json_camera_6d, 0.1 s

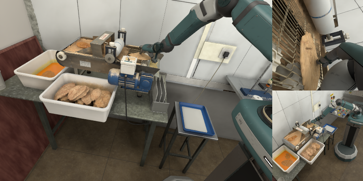R 72 -233 1011, 1 33 94, -76 -62 22, 94, tips 15 -9 124, 21 98 126, 4 103 125. Base. Camera 1465, 12 -79 -60
{"arm": {"position": [0.072, -0.233, 1.011], "rotation": [-0.655, 0.715, -0.245, -0.756, -0.617, 0.220], "gripper": 0.094, "thumb": [0.015, -0.009, 0.124], "index": [0.021, 0.098, 0.126], "middle": [0.004, 0.103, 0.125]}, "base": [0.000, 0.000, 0.000]}

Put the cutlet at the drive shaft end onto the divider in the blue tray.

{"arm": {"position": [0.071, -0.228, 1.015], "rotation": [-0.658, 0.716, -0.234, -0.753, -0.625, 0.206], "gripper": 0.094, "thumb": [0.015, -0.009, 0.124], "index": [0.021, 0.102, 0.125], "middle": [0.004, 0.102, 0.125]}, "base": [0.000, 0.000, 0.000]}
